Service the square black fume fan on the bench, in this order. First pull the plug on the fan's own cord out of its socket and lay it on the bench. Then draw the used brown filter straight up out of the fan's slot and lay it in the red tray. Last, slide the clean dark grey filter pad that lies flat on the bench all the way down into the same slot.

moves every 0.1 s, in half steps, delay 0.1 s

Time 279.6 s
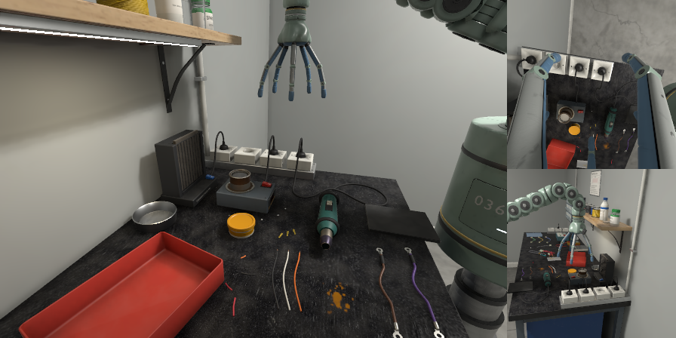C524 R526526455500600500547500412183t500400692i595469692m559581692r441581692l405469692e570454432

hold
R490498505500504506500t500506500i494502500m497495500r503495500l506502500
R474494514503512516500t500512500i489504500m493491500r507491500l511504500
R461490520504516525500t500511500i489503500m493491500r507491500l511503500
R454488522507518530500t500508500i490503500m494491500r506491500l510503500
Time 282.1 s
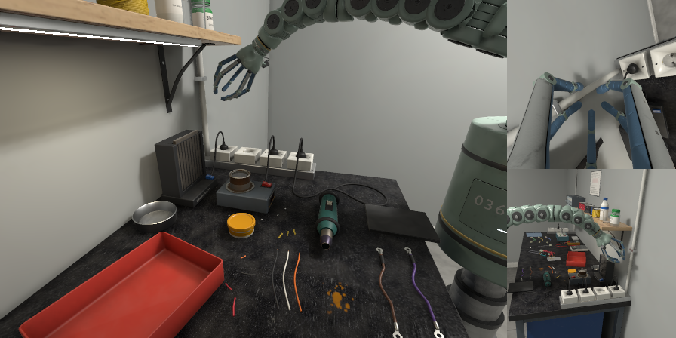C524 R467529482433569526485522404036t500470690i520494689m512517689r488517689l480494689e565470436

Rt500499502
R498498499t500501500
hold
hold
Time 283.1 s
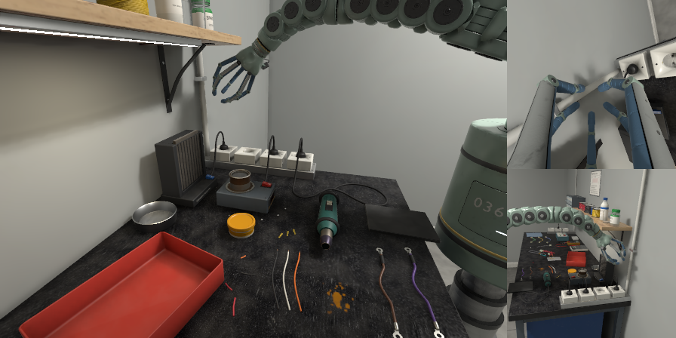C524 R466532482433569527485523404050t500469691i530490691m518525691r482525691l471490691e565475436

R500558500e497550501
R500550500e500546500
R500542500e500544500
R500544500500500500500e500546500
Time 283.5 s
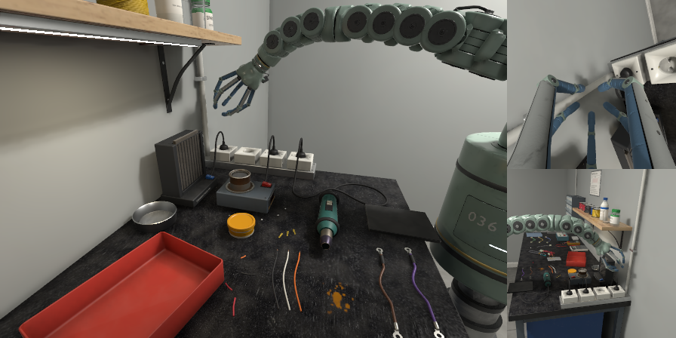C524 R466544482433569526485522404050t500469691i530490691m518525691r482525691l471490691e565485436

R500546500e498546499
R500540500e500544500
R500526500e500536500
R500512500
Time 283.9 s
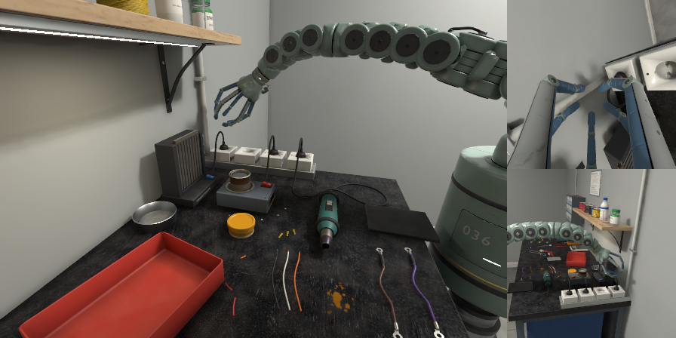C524 R467552482433569526485522404050t500469691i530490691m518525691r482525691l471490691e565494436

hold
hold
hold
hold
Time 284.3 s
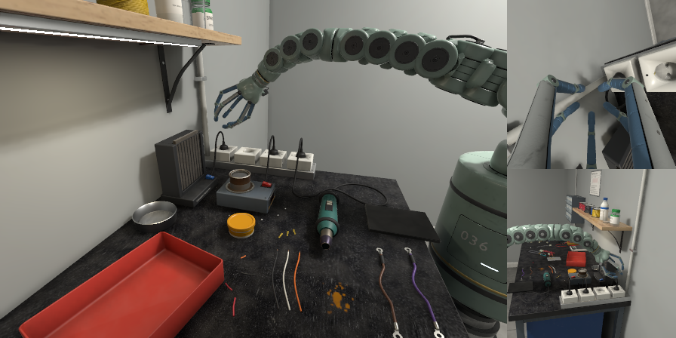C524 R466553482433569526485522404050t500469691i530490691m518525691r482525691l471490691e565494436

hold
R500524500
R500546500
R499560502
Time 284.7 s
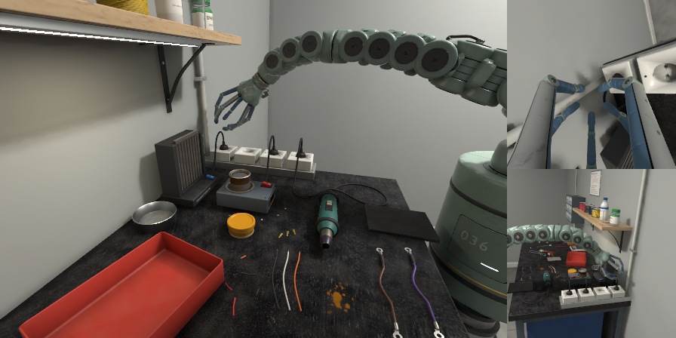C524 R467558482433570526485522404050t500469691i530490691m518525691r482525691l471490691e565496436

R497558501
R497554501
R495544502
R494534504
